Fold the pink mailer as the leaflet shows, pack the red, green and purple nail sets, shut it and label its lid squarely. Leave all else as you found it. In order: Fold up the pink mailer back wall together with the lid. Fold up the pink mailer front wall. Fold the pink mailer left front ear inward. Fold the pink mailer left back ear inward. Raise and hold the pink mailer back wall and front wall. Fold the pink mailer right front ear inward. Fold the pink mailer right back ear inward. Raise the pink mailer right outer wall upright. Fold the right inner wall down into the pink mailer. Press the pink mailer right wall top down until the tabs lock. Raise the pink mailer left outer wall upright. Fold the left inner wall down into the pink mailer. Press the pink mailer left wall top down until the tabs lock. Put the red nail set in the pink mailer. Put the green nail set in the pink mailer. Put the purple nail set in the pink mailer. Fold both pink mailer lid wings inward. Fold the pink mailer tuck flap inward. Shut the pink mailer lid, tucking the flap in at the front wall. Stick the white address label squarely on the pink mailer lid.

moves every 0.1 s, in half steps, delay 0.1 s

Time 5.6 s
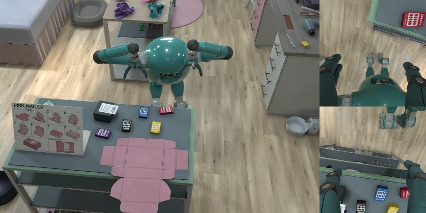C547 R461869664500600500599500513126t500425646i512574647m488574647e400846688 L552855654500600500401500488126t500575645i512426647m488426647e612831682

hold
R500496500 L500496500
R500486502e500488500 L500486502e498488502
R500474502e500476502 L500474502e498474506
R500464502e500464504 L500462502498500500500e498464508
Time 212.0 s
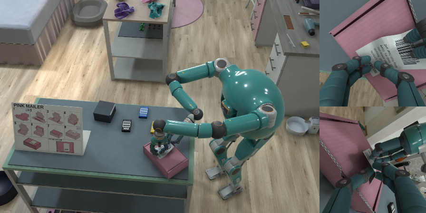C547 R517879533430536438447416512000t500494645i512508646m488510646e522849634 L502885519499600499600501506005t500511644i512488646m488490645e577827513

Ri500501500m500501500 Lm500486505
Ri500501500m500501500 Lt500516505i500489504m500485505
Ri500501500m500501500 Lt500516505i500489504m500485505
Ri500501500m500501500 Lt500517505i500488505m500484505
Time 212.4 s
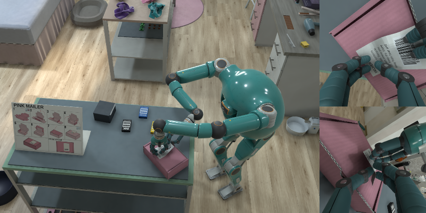C547 R517879533430535438447416512000t500494645i512509646m488511646e522849634 L502884520499600499600501506007t500513645i512487646m488489646e577827513

Ri500501500m500501500 Li500488504
R495502497i500501500m500501500 Lt500516504m500484504
R493504497i500501500m500501500
R493504497i500501500m500501500 Lm500485504
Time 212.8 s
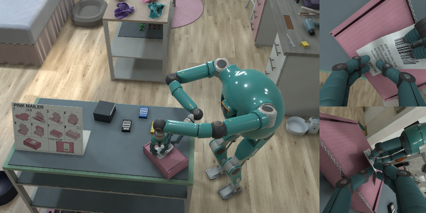C547 R517879533430535438447416512000t500494645i512510646m488512646e522849634 L502884520499600499600501506012t500516646i512486647m488486647e577827513

Ri500501500m500501500
Ri500501500m500501500
Ri500501500m500501500 Lt500512503
Ri500514501m500512500 Lt500511503
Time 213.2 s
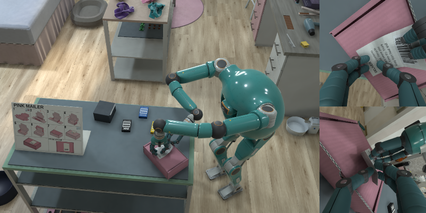C547 R517880533430535438447416512001t500494645i512511646m488513646e522849634 L502884520499600499600501506014t500517646i512486647m488485647e577827513

Ri500514501 Li500490503
R498502499i500512501 Lt500510503
R501502503 Lt500509502m500487503
R503504503
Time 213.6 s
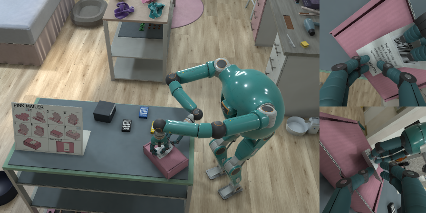C547 R517880533430535438447416512013t500494645i512524647m488524646e522849634 L502884520499600499600501506014t500517646i512485647m488485647e577826513

R506504507 Lt500508502
R513504510 Li500490503
R519502515 Lt500501501i500498501m500496502
R528500522t500504498e499498506 Lt500494498i500504499m500503499
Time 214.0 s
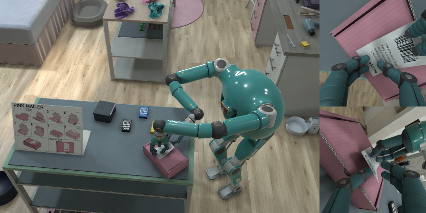C547 R518881535429536439447416512019t500489648i512525647m488525646e522850634 L502884520499600499600501506015t500518645i512486647m488485646e577826513

R538496527e499496506 Lt500489496i500508497m500507497
R545492532e497498505 Lt500486495i500509497m500509497
R544494534e497500505 Li500506498m500507498e500508496
R534494527 Lt500496500i500501500
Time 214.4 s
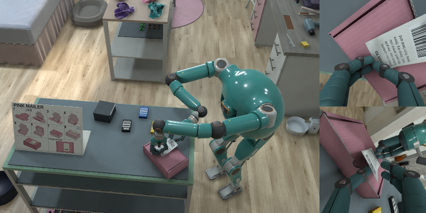C547 R525880540430535438447416512017t500491646i512525647m488525646e522850635 L501885520499600499600501505000t500506641i512495643m488492643e576827513

R516496512 Lt500502502i500497502m500500502
R504502502 Lt500508504i500492504m500494504
Lt500509504
hold
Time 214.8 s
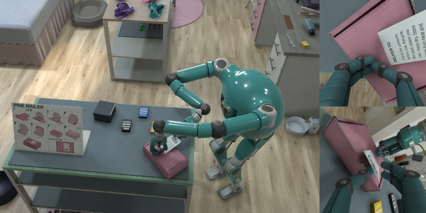C547 R529879543430535438447416512014t500494645i512525647m488525646e522850636 L502885520499600499600501505000t500505641i512495643m488494643e577826513

Li500492503m500493503
Lt500508504
R499504497
L503524495
Lm500494504
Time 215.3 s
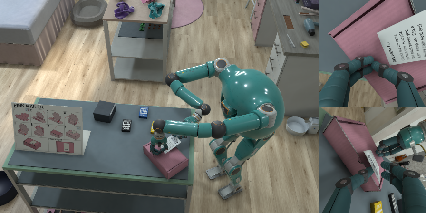C547 R529879543430535438447416512014t500494645i512525647m488525646e522850636 L502885520499600499600501505000t500506641i512494643m488493643e577826513

hold
hold
R491502505 L503496493504498502500
R482502511 L508468488506498507500
R478500514 L516452479514494513500
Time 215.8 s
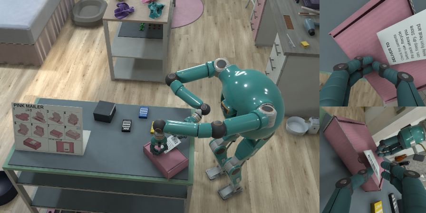C547 R528879543430536438447416512014t500494645i512525647m488525646e522850636 L502885519499600500600501506002t500510643i512490645m488491645e577826512

R482498516 L528450473524492515500t500502501i500498501m500498501
R484500517e495490526 L534462465528490515500
R480502515 L531470466527490513500t500501500m500499500
R479504508 L520484481516494508500
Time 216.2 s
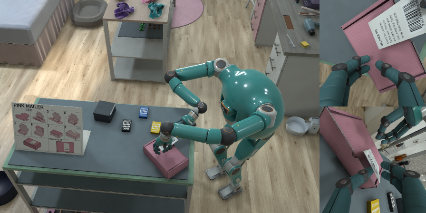C547 R524879546430535438447416512014t500494645i512525647m488525646e521849642 L507875514488598514599511512010t500514646i512487646m488487647e588821496

R478502499
R481502489 L499502502
R482502481
R486502478
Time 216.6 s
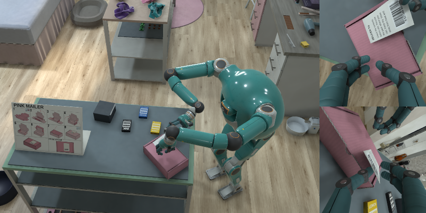C547 R519879546430536438447416512014t500494645i512525647m488525646e520848645 L509872512484597520598513516011t500515645i512486647m488486647e593821491

R487500481
R492500490e501494494
hold
hold
